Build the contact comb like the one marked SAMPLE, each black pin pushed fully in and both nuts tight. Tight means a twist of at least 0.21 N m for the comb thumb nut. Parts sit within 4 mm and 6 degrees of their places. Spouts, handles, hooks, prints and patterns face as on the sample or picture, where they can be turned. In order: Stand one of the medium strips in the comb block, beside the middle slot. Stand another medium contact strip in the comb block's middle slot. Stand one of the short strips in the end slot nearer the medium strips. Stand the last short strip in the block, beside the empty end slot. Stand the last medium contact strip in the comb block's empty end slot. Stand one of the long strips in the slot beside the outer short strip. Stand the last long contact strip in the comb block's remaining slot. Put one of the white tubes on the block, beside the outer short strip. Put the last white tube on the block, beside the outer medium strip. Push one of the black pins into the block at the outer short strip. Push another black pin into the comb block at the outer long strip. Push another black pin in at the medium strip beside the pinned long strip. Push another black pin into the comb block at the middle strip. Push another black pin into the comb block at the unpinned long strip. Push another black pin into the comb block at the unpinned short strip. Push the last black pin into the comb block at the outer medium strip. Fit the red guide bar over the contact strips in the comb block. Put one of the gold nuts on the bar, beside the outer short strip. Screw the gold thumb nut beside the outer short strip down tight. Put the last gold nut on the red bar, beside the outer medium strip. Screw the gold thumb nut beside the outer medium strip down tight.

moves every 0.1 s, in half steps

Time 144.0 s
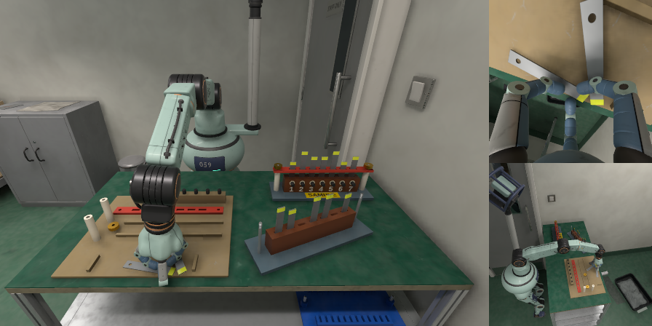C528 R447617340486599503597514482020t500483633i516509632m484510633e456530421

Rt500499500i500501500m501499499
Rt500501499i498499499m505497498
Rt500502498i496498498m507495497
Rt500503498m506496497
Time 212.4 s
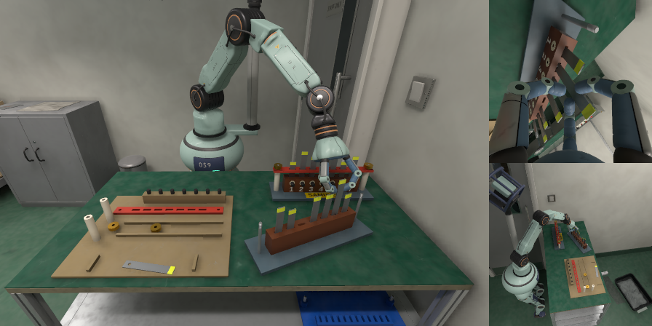C528 R559586375516585449524447419019t500484631i516506632m483508632e498486459

Rt500496502i501504500m499503500
Rt500495502i502504501m498503501
Ri502504500m498503500
Ri502502500m499501500
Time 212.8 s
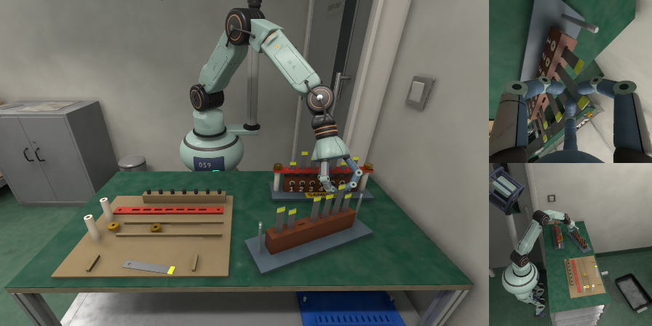C528 R559585375516585449524447419024t500480633i517510632m482510632e498486459

R500496500i501501500
R500486500
R498474502500502498500
R497466507502508498500
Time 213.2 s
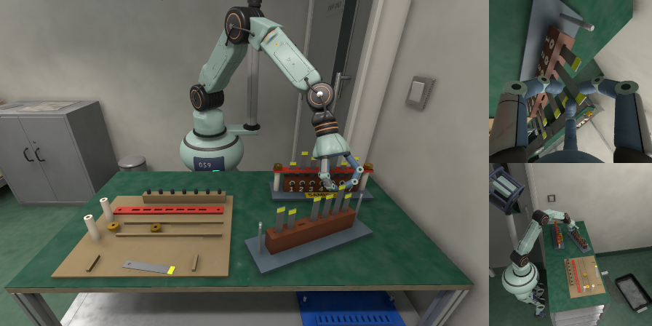C528 R559583375516585449524447419027t500479633i519511632m482511632e497485460

R493464509504518497500
R490472512503526495500
R483478509505532493500
R477486506505536493500
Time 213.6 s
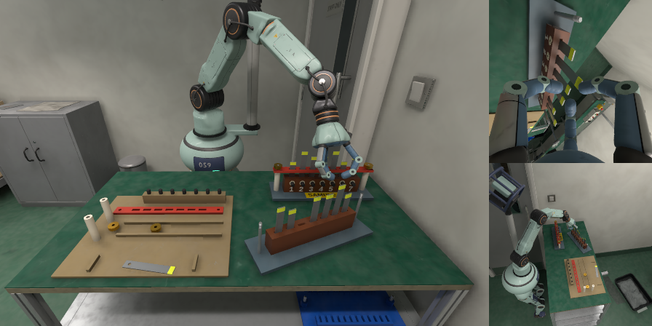C528 R556576377510586449506448415027t500479633i519511632m482511632e495482463

R469492499505536493500
R462496492503536495500
R453498486503536495500t500499500i501500500m499501500
R446500481503536495500
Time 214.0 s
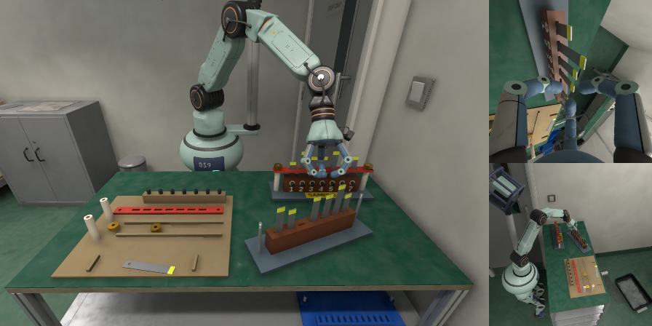C528 R548575376500587450480451415027t500478633i519511632m481511632e494481463

R441502477503536495500
R437504476503536495500
R433506475503536495500
R431506473503536495500
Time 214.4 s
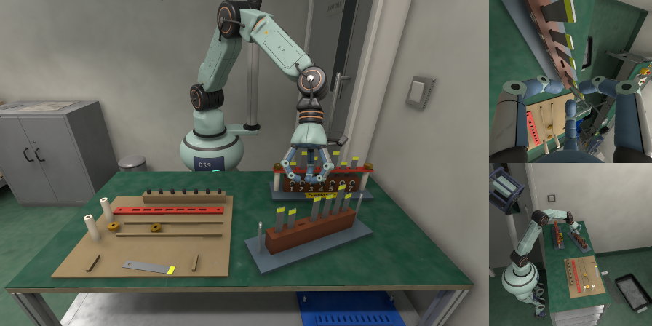C528 R536575372492588453459454421029t500478633i519511632m481512632e491481460

R431506475503538495500
R433506477503536495500
R436504478503536495500
R436504480503536495500
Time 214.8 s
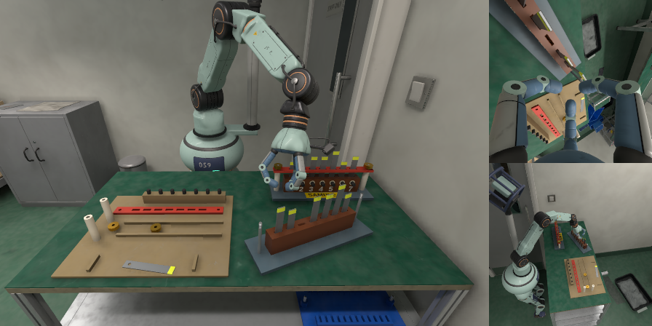C528 R519577366482590460434459437029t500478633i519511632m481512632e487483456

R438504482503536495500
R439504484503536495500
R440504484503536495500
R442506483503536495500
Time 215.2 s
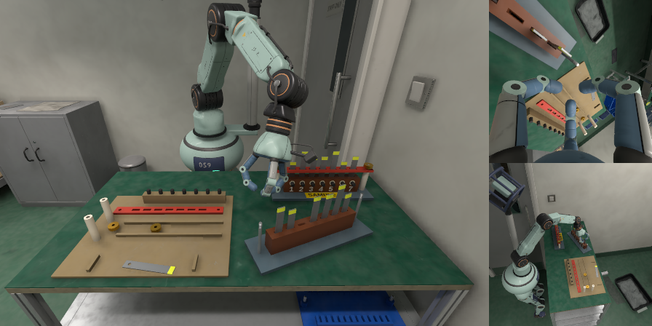C528 R505578362476592468418463457029t500478633i519511632m481512632e483484452

R444508483501536496500
R444512483501536496500
R446512483501536494500
R446514483501536494500
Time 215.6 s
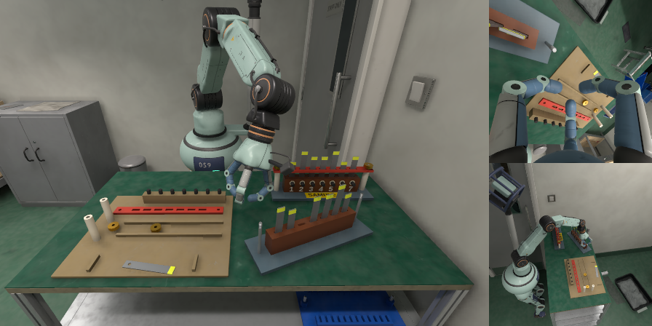C528 R493580359472593476408467480029t500478633i519511632m481512632e479488447

R444518483499536494500
R446520481499536496500
R448522480499536496500
R448522480499536494500
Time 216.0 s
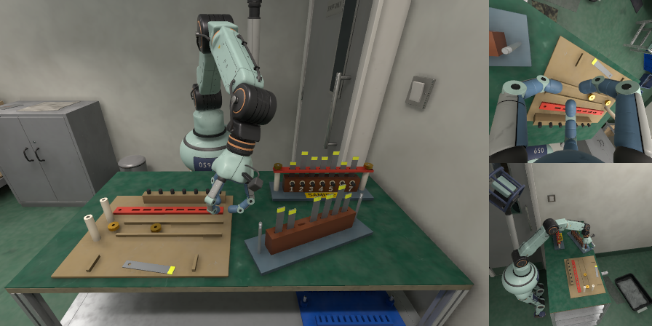C528 R481584355471594484404471507029t500478633i519511632m481512632e475492441

R446524481499536494500
R446526481497534494500
R444530481497536494500
R444530481497536494500
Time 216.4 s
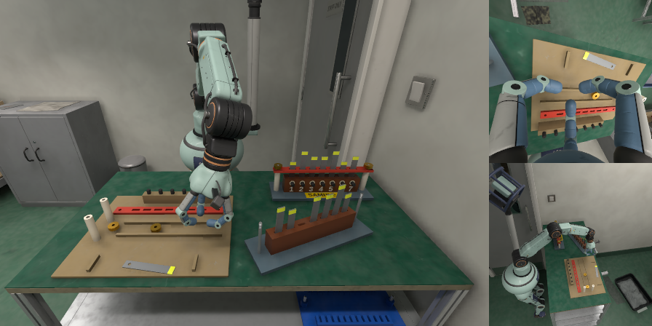C528 R469590351472596491409476533029t500478633i519511632m481512632e470499435

R442530481497536494500
R442530481497536494500
R444528483497534492500
R445526485495534493500
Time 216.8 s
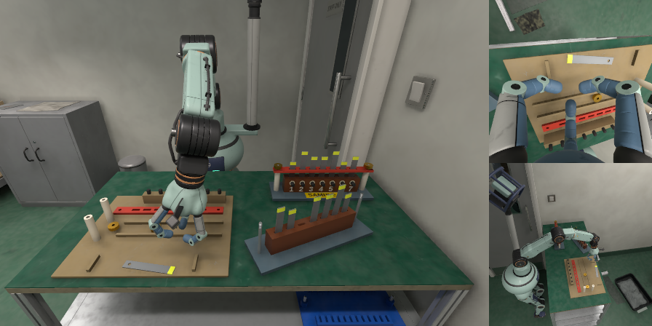C528 R457597347475597497420481557029t500478633i519511632m481512632e463506430

R445524485495536493500
R447524488497536492500
R449522488497534494500
R452520490497536494500
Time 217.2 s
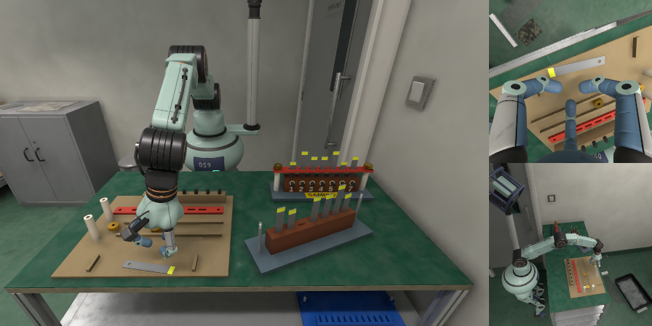C528 R445602344480598500438487577029t500478633i519511632m481512632e456512426

R454520493495536493500
R456520493495534493500
R463526494497528494500
R473534496497520496500
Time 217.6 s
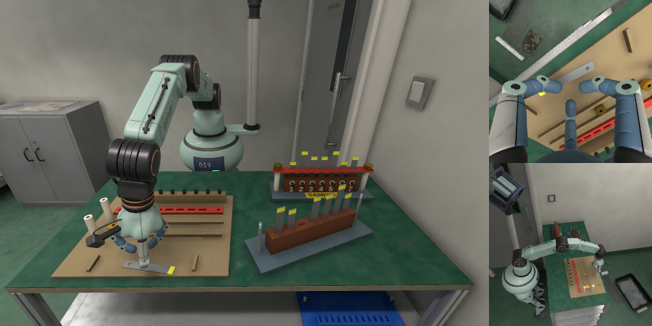C528 R436607343485599502459492591029t500478633i519511632m481512632e450518424

R486530498498512498500
R494514499500506500500
hold
hold
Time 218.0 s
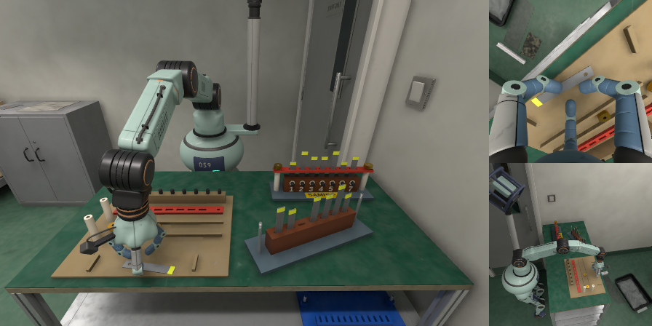C528 R434611343486599503464492593029t500478633i519511632m481512632e449521423

hold
R504512501500500498500
R509524503
R507528503
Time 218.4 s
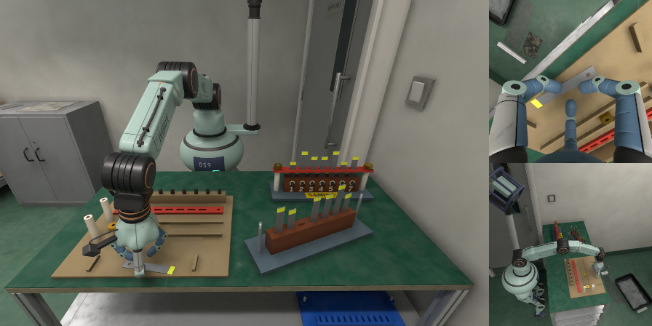C528 R434613343486599502464493593029t500478633i519511632m481512632e449522423

R502524502
R500520500
R498516500
R500508500
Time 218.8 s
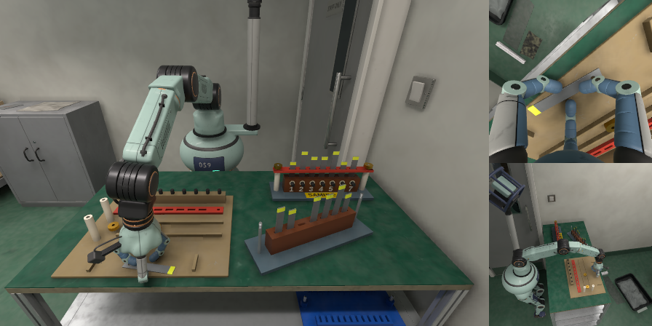C528 R435618343486599502464493593029t500478633i519511632m481512632e449524422

R500502500
Rt500505500i496498500m504497500
hold
Rt500505500i496498500
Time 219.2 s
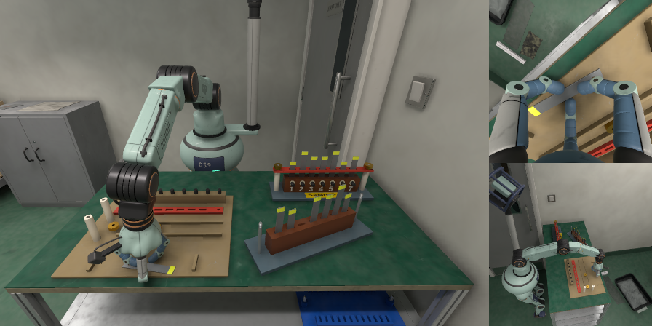C528 R435618343487599502464493593022t500481633i516510633m483510633e449524422

Rt500499500
Rt500501498i498499498m503498498
Rt500502498i497498497m504497497
hold
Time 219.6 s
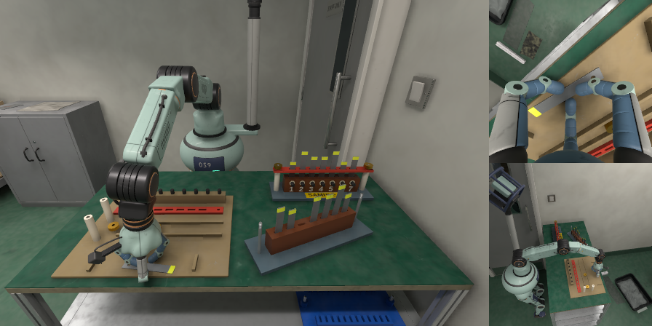C528 R435618343487599502464493593020t500481632i514508630m484510632e449524422

Rt500504499i497498499m504497498
hold
Rm504496498
hold
hold
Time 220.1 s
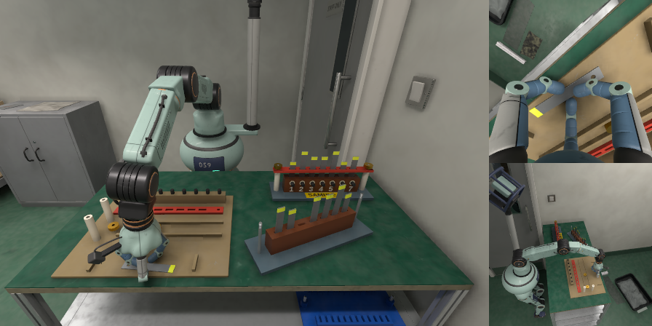C528 R435618343486599502464493593018t500481633i511507630m484511633e449524422

R500496500
R500492502
R499492506500492500500
R498494512500482500500
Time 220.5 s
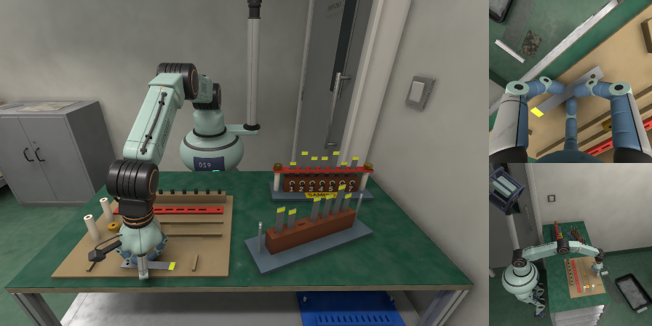C528 R435617344486599502462493592018t500481633i511507630m485511633e449522422

R497496517500476500500
R495496521500472500500
R495500521502472500500m503495497
R497502519502476500500
